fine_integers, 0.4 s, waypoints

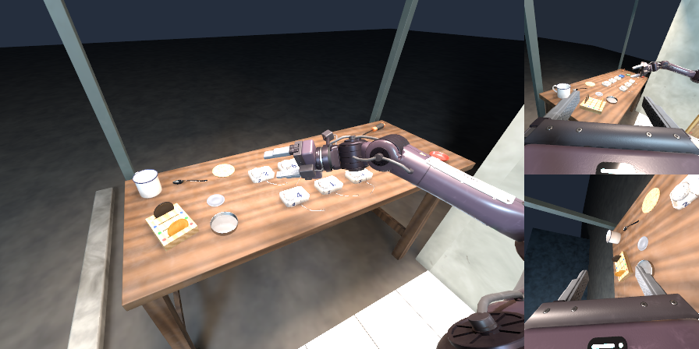R 592 -292 236, 63 69 -34, 4 -47 -88, 82. L 477 330 321, 46 -88 -7, -87 -47 13, 110. Camera 133 -37 597, 72 -34 -60, -42 -91 0
59213,-29249,23648,-19553,3854,-7248,8200,47723,32975,32088,16505,-8583,14186,11000

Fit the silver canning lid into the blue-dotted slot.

65946,-23666,19472,-17280,11316,-3134,8200,47785,33040,32074,16492,-8584,14207,11000
